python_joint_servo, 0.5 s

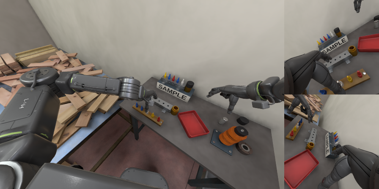R joints 89 83 -77 125 89 -63 12, 445 -276 182, 0 0 -100, 85 53 0, 81, tips 13 -11 103, 20 89 104, 5 90 105, -9 33 56, -18 33 51. L joints 89 41 -92 130 52 -67 79, 439 20 119, -2 -17 -98, -93 36 -4, 81, tips 13 11 103, 20 -89 104, 5 -90 105, -8 -33 56, -18 -33 50. Torso joints 705. Base. Camera 132 12 515, 67 12 -73, 17 -98 0
right.servo_j([1.545, 1.444, -1.347, 2.183, 1.554, -1.100, 0.209])
right.gripper.move(0.081)
right.move_thumb(0.013, -0.011, 0.103)
right.move_index(0.020, 0.089, 0.104)
right.move_middle(0.005, 0.090, 0.105)
right.move_ring(-0.009, 0.033, 0.056)
right.move_little(-0.018, 0.033, 0.051)
left.servo_j([1.546, 0.710, -1.608, 2.265, 0.900, -1.176, 1.379])
left.gripper.move(0.081)
left.move_thumb(0.013, 0.011, 0.103)
left.move_index(0.020, -0.089, 0.104)
left.move_middle(0.005, -0.090, 0.105)
left.move_ring(-0.008, -0.033, 0.056)
left.move_little(-0.018, -0.033, 0.050)
torso.move(0.705)
base.move(0.000, 0.000, 0.000)

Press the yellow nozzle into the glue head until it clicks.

right.servo_j([1.505, 1.442, -1.305, 2.182, 1.552, -1.105, 0.207])
right.move_thumb(0.013, -0.010, 0.103)
left.servo_j([1.727, 0.562, -1.838, 2.291, 0.807, -1.179, 1.463])
left.move_thumb(0.013, 0.010, 0.103)
left.move_middle(0.006, -0.090, 0.105)
left.move_little(-0.017, -0.033, 0.050)
